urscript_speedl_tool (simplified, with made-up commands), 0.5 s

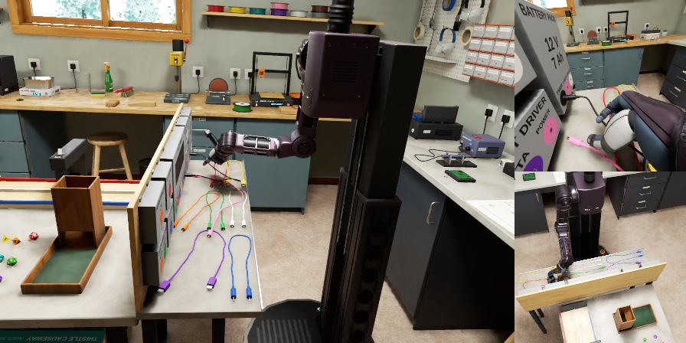R -169 538 1401, -66 73 18, 33 7 94, 12, tips 12 22 105, 13 57 105, 6 37 62, -8 34 55, -18 33 50. Base. Camera 611, 2 38 93, 100 -6 0

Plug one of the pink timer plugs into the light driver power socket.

speedl(in_tool([-0.013, -0.016, 0.078, -0.27, 0.02, -0.08]), a=5)
rq_move(218)
set_thumb([0.000, 0.003, 0.000])
set_index([0.000, 0.000, 0.000])
set_middle([0.000, 0.000, 0.000])
set_ring([0.000, 0.000, 0.000])
set_little([0.000, 0.000, 0.000])
set_base([0.000, 0.000, 0.000])
